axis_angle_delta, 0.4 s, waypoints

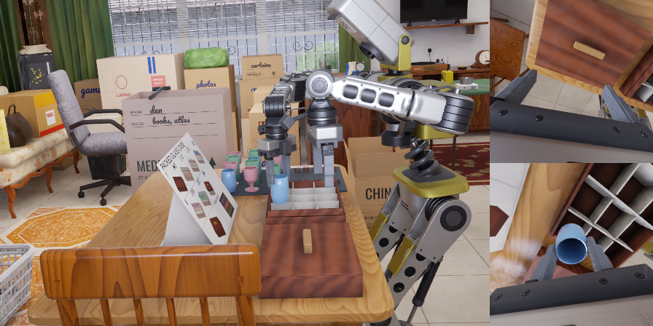R 433 127 918, 0 0 -100, -82 -57 0, 50. L 377 460 1012, 0 0 -100, -3 -100 0, 110. Base. Camera 642 1634 1354, -7 -97 -25, -99 9 -6

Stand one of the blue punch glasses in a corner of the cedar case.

right position: -0.1 -0.1 -1.7; rotation: -0.80 -0.52 0.31 0.1; gripper: 4.4
left position: 0.0 0.0 0.0
base: 0.0 0.0 0.0
